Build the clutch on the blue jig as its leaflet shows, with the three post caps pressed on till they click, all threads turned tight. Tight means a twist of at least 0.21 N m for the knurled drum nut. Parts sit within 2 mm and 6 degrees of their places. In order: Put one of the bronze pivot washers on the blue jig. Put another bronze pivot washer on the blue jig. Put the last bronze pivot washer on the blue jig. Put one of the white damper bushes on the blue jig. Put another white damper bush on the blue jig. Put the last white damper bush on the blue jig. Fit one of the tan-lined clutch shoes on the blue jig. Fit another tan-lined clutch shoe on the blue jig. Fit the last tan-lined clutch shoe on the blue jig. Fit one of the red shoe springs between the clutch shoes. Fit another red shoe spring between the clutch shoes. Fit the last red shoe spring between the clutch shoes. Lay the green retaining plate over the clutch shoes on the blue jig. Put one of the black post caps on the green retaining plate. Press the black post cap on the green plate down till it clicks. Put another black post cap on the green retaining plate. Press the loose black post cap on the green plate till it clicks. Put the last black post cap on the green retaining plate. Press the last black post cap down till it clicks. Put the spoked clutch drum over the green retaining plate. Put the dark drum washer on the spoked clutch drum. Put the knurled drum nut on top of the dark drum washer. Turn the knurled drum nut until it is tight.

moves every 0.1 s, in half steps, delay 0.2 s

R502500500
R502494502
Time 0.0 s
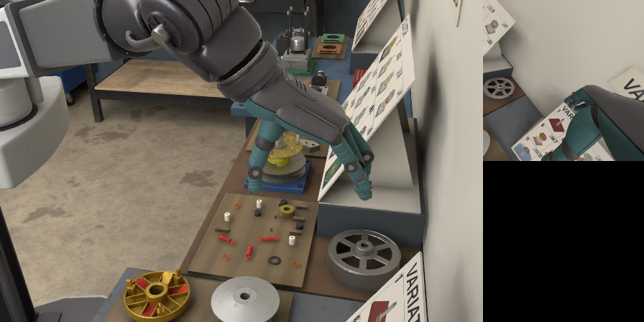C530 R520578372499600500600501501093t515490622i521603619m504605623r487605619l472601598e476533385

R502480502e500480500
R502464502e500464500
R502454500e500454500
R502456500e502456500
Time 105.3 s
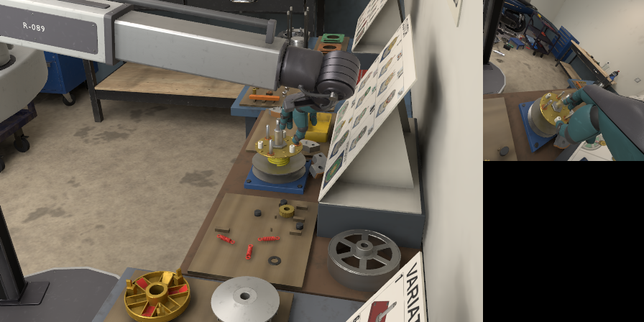C530 R528629497495599513464486592040t516544621i521599620m504599623r483589622l484528573e520579473

R500468502r502488499
R500464514498502500500r502488498
R500468530496504499500r501488497
R503480558494506497500r501488497
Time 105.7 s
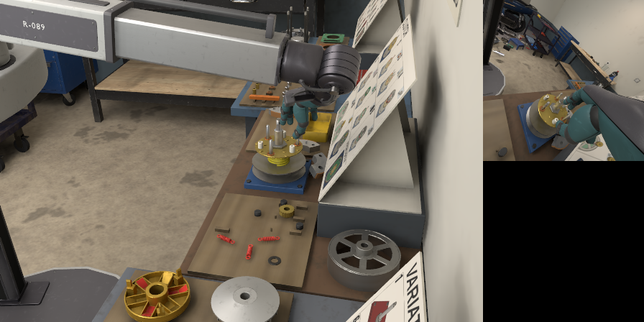C530 R528626498495599513464486592040t516544621i521599620m504599623r485571622l484528573e520576473

R505492586494508497500r501488496
R505506606496510499500r502489495
R504514614496514499500t500501499r502489495
R504520616498516498500r502489494
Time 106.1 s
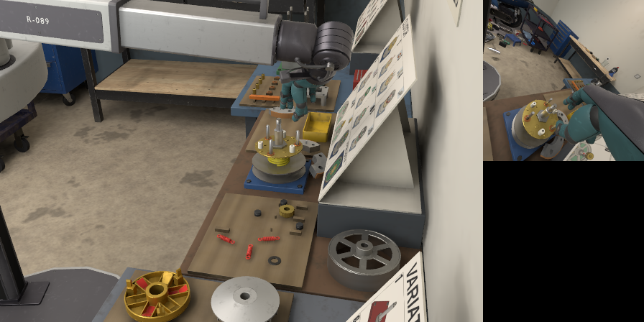C530 R529621510497600509468491594040t516544621i521599620m504599623r487557619l484528573e518570485

R504522616500518498500r501490494
R506526616500520500500r501490493
R506528616500520500500r501490493
R506532614500518498500r502491492
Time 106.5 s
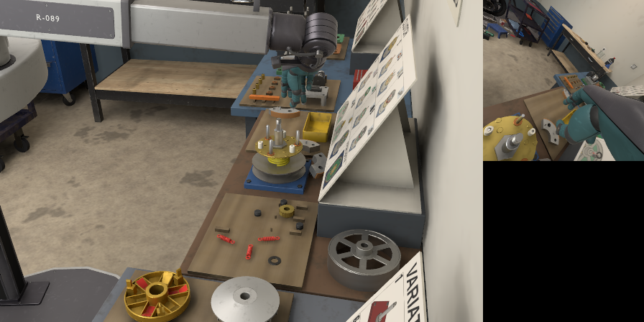C530 R529624532498600506477494597039t516545620i521599620m504599623r489545613l484528573e515573507

R506534614500518498500r501492492
R506536612500518498500
R506540610502518500500r500496495
R505544606504516500500r500498496
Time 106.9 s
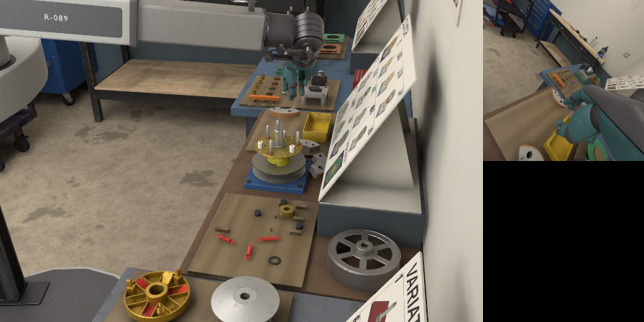C530 R531632561499600505493495600039t516545620i521599620m504599623r491532602l484528573e513578529

R504544598504514498500r500498496
R504544580506510499500r500499496
R503540560506508499500r500499496
R503534538506506497500r500499496
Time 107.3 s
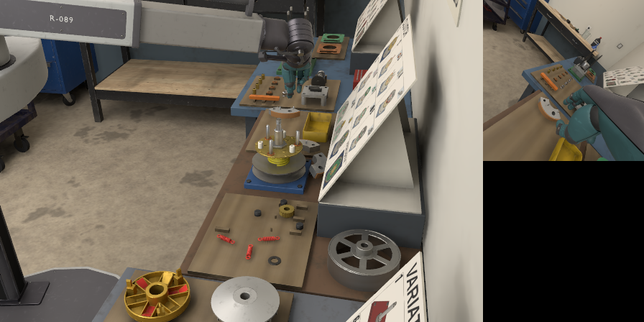C530 R532641585500600505505495600039t516545620i521599620m504599623r491528597l484528573e511586549

R502528520r500499496
R501518510504500500500r501499496
R500512504r501499496
Rr500499496
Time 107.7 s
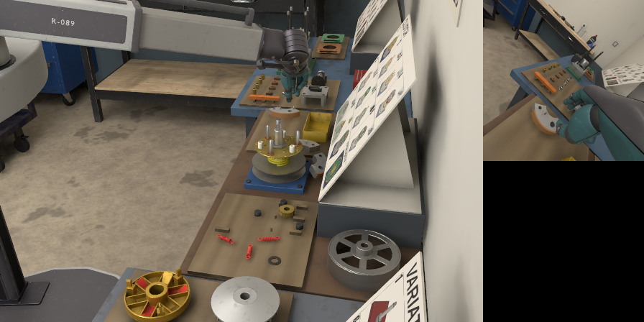C530 R532649594501600508509492599039t516545620i521599620m504599623r491527592l484528573e510594556

Rr500500496
Rr500500496
Rr500500496
Rr500500496
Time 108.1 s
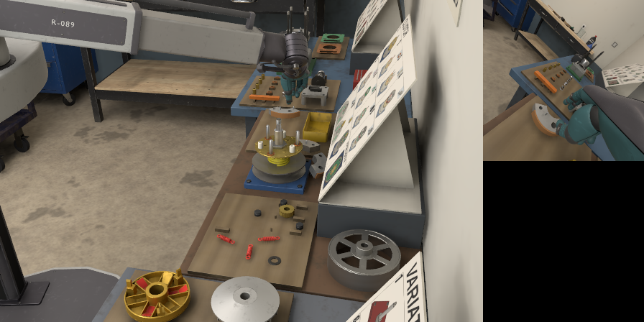C530 R532650595501600510509490599039t516545620i521599620m504599623r492526587l484528573e510596556

Rr500500496
Rr500500496
Rr500500496
Rr500500496
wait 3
R499498488500504500500
R495496478
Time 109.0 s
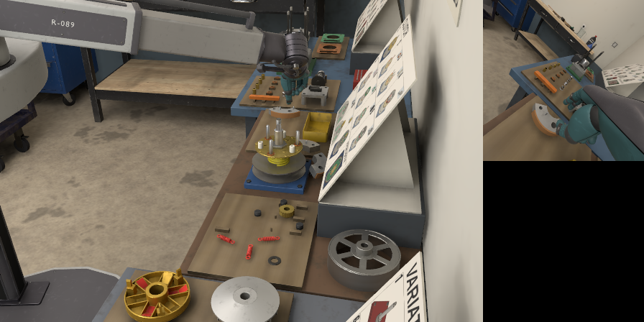C530 R532650595501600510509490599039t516545620i521599620m504599623r492527581l484528572e510596556

R496498480500504500500
R499502490
R501502496
hold
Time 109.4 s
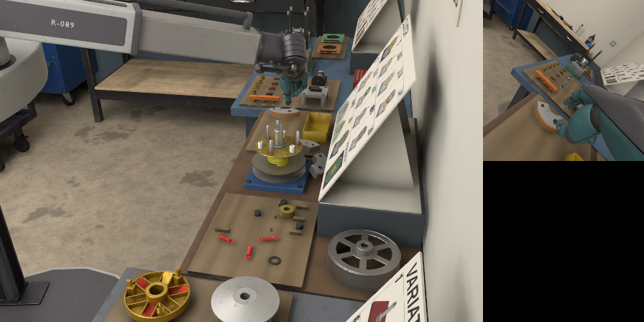C530 R532650592501600509512490599039t516545620i521599620m504599623r492527581l484528572e508595554

hold
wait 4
R494508499
R488518499
R488522499
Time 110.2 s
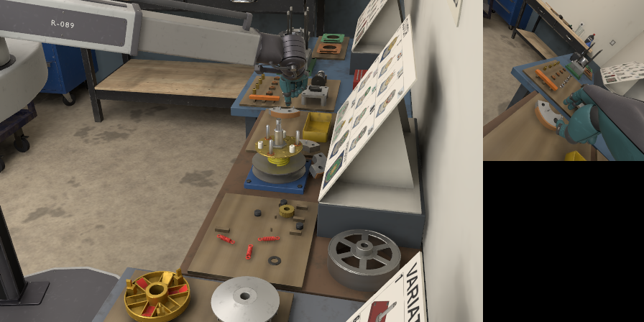C530 R532650592501600509512491599039t516545620i521599620m504599623r492527581l484528572e508596553

R488524499
R492526499
R498526498
R502522498
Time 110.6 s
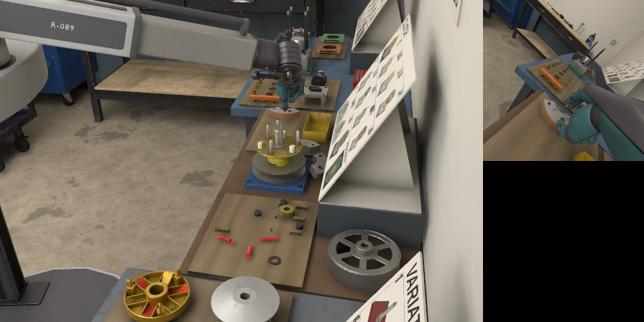C530 R529655592501600509512491599039t516545620i521599620m504599623r492527581l484528572e506600554

R502518498
R500516498
R500512498
Rt501501499
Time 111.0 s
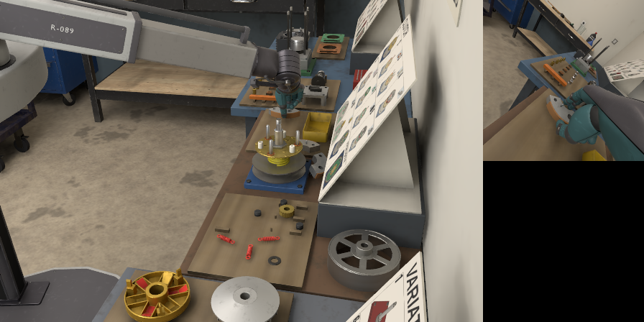C530 R529660592501600509512491599039t516545620i521599620m504599623r492527581l484528572e506604554

Rt501500499
hold
Rt502499500
Rt502504498i500495501m500497500
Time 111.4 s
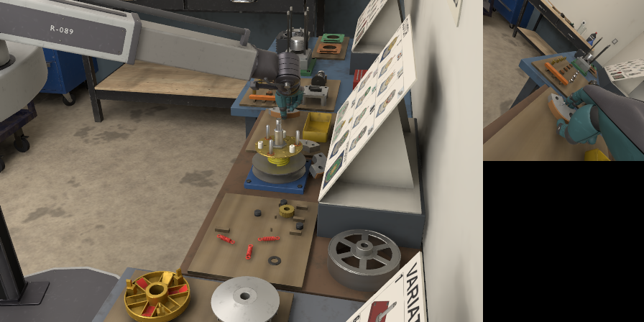C530 R528661592501600509512491599037t516547618i521599620m504599623r492527581l484528572e506605554

Rt505517492
Rm500497500
Ri499495501m500497500
Ri499495501m500494500
Rt500511493m499491500
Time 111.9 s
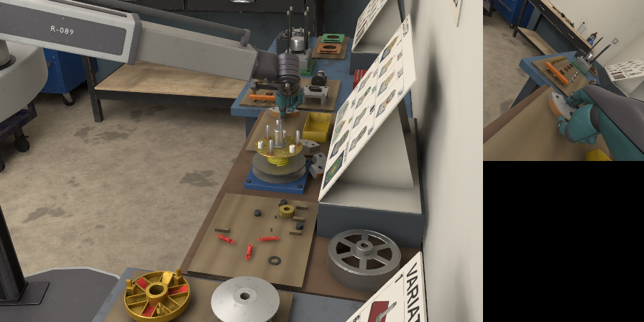C530 R528662592501600509512491599032t519552616i521600620m504598623r492527581l484528572e506606554

Rt499511493i500495502m499488501
Rt498511493
Rt497511493m501489501
hold
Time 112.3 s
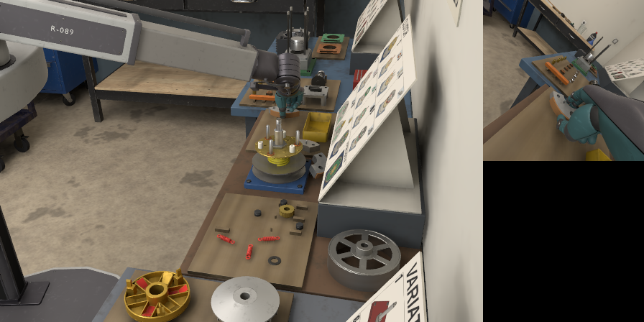C530 R528662592501600509512491599031t520553616i520601620m503597622r492527581l484528572e506606554

hold
R500488498
R500472498
R501454488500498500500
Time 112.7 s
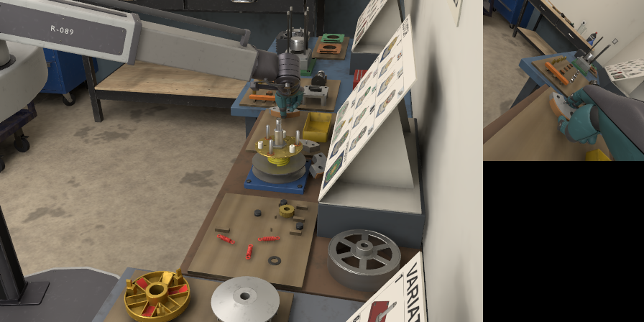C530 R528662592501600509512491599031t517552616i520600620m504597623r492527581l484528572e506606554

R501440472502496500500
R501430443502492500500
R500430415500486500500
R499434397500482502500
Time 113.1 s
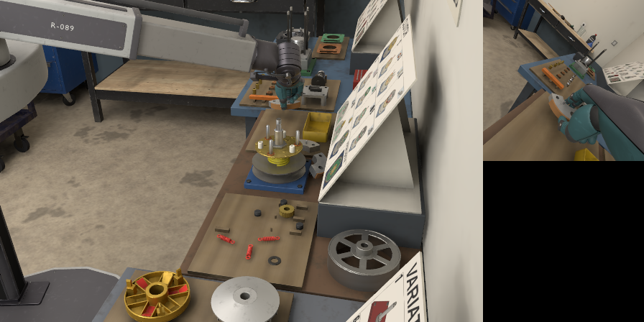C530 R528653590501600510510490599031t517552616i520600620m504597623r492527581l484528572e506598551

R498442389502482502500
R498448383502480502500
R499450381500478500500
R501456379500476500500
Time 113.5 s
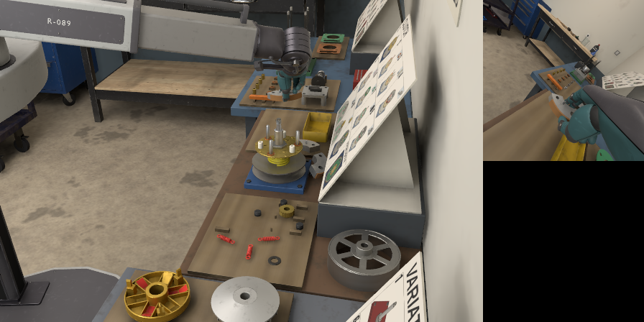C530 R528638569500599511499489599031t516552616i520600620m504597623r492527581l484528572e508585533

R499460379500476502500
R499462377500476502500
R501466377500478502500
R501472377500480502500
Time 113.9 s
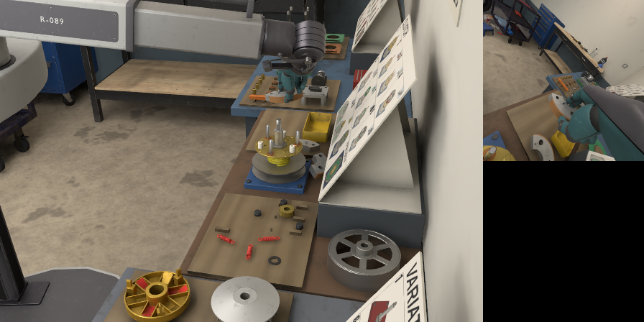C530 R527628543498599512482488598031t516552616i520600620m504597623r492527581l484528572e512577511

R499480379500482502500
R498490389498484502500
R500502405498488500500
R502522435500492500500
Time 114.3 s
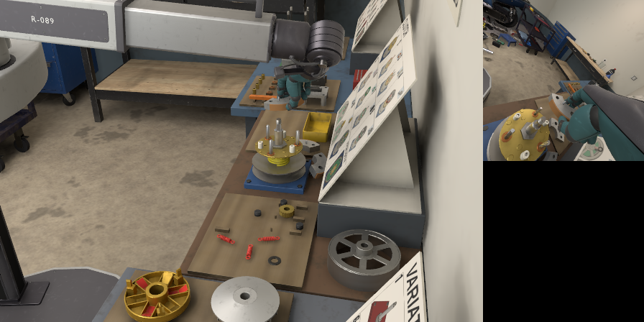C530 R527622517496599513467487593031t516552616i520600620m504597623r492527581l484528572e517572490

R501538462
R500542482498498502500
R500538496
R502526500
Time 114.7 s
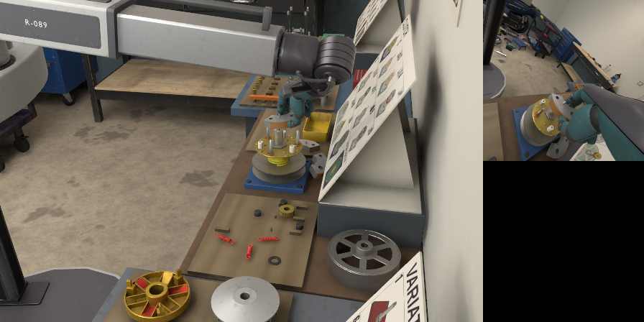C530 R527626502495599513461487591031t516552616i520600620m504597623r492527581l484528572e519576477

R502514500
hold
R500500500
hold
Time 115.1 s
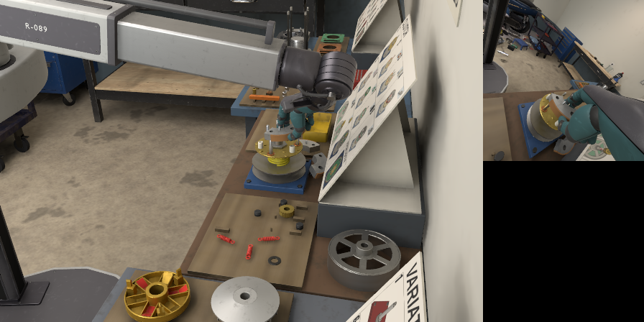C530 R527632501494599512461487591031t516552616i520600620m504597623r492527581l484528572e520581477

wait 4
R500500498498500502500
R500502498495498509500
R500504498493498511500
R500506498
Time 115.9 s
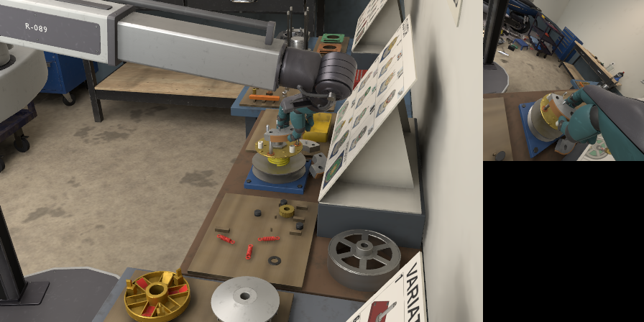C530 R527632501494599511461487591031t516552616i520600620m504597623r492527581l484528572e520581477

R500506500
R500506500
R500506498
hold
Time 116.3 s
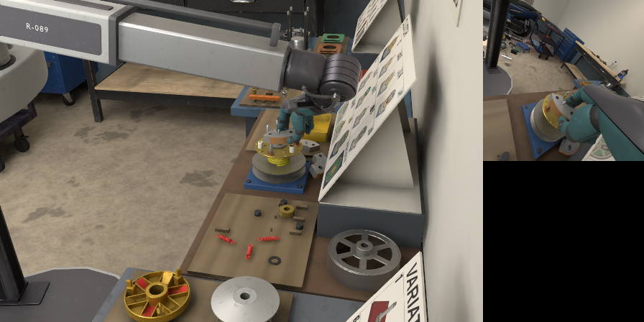C530 R526634501489599508461488591031t516552616i520600620m504597623r492527581l484528572e522582479

hold
hold
hold
hold
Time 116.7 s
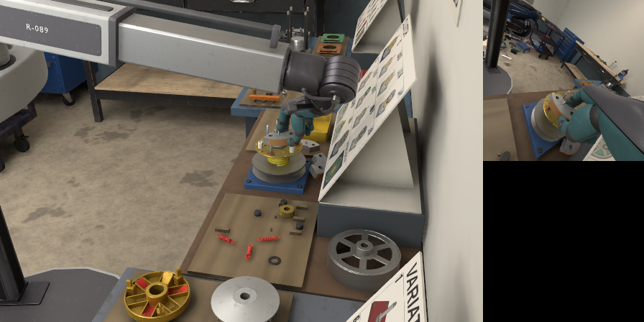C530 R526634501489599508461488591031t516552616i520600620m504597623r492527581l484528572e522583478

R500502500
R500506500
R500510500
R500510500
R502510500
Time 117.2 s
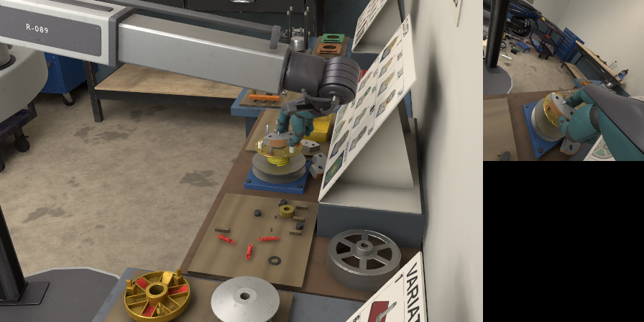C530 R526635501489599508461488591031t516552616i520600620m504597623r492527581l484528572e522584478

R502510498
R500510498
R500510500
R500512500
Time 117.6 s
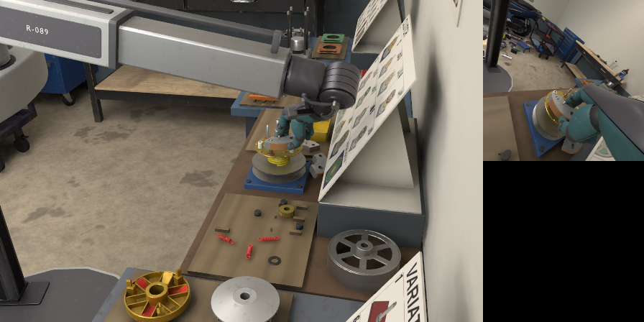C530 R526638501489599508461488591031t516552616i520600620m504597623r492527581l484528572e522586478

R500512500
R500510498
R500510498
R502508500
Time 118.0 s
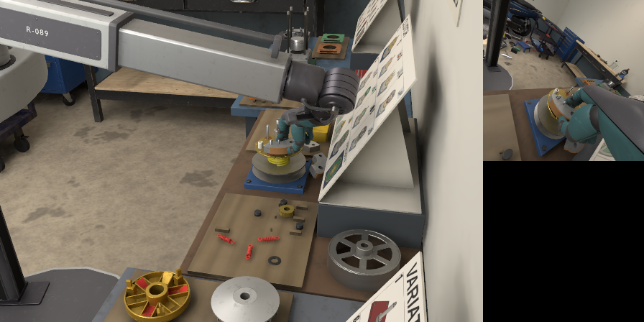C530 R526640501489599508461488591031t516552616i520600620m504597623r492527581l484528572e522588478

hold
Rt504511493i500495501
Rt505511493i500494501
Rt505511493i500493502
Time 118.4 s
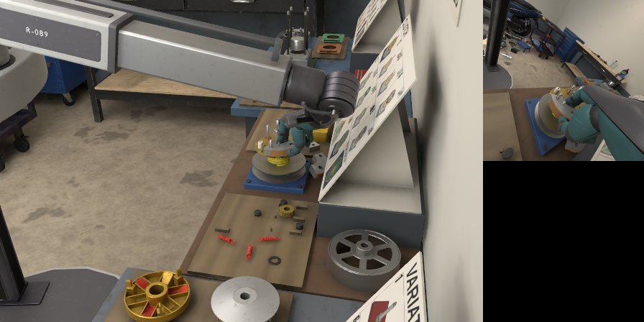C530 R526641501489599509461488591031t516552616i520600620m504597623r492527581l484528572e523589478

Rt500480508i502496501m500502500
Rt498471510i503495502m499504500
Rt496468509i503492502m499505500
R500504498t496489503i503493502m499505500
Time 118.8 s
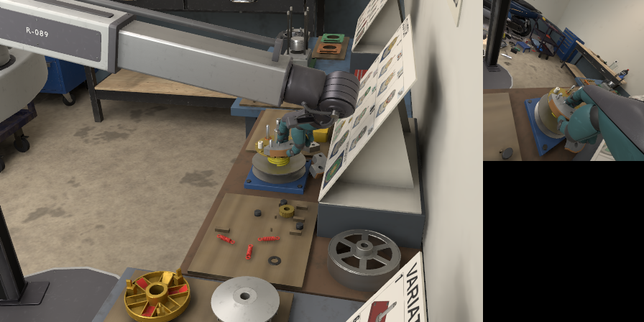C530 R526641501489599509461487591032t518550617i520599620m505597623r492527581l484528572e523589478

Rt498507498i502494502m499503500
Rt499515497i501495501m499501500
Rt500512497i499496501m499499500
Ri498497500m500497500
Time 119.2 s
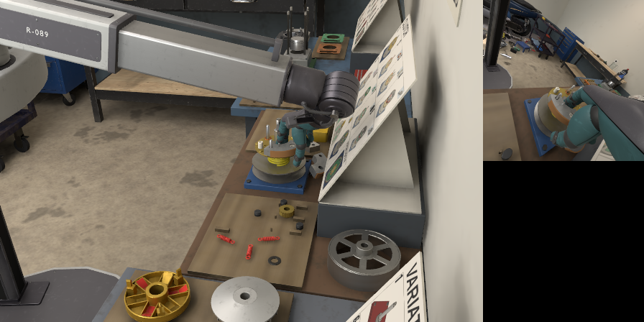C530 R526641501489599509461488591057t514527625i522598621m504600623r492527581l484528572e523589478

Ri498499500m500496500
Ri498500500m501494500
Rt500501500i500501500m501493501
Ri501501500m502491501
